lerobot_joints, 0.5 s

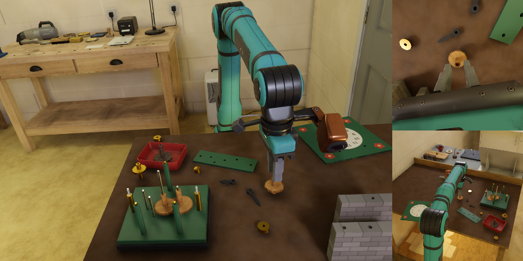R joints -16 9 88 0 83 -92, 728 191 966, 0 0 -100, -95 -30 0, 26. Base. Camera 1335 164 1453, -83 -21 -51, -19 98 -10
{"j1.pos": -16.0, "j2.pos": 9.4, "j3.pos": 88.0, "j4.pos": 0.1, "j5.pos": 82.5, "j6.pos": -91.5, "grip.pos": 24, "forward.pos": 0.0, "left.pos": 0.0, "turn_left.pos": 0.0}

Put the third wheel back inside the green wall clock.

{"j1.pos": -16.0, "j2.pos": 9.4, "j3.pos": 89.3, "j4.pos": 0.1, "j5.pos": 81.2, "j6.pos": -91.5, "grip.pos": 24, "forward.pos": -0.1, "left.pos": 0.1, "turn_left.pos": 0.0}
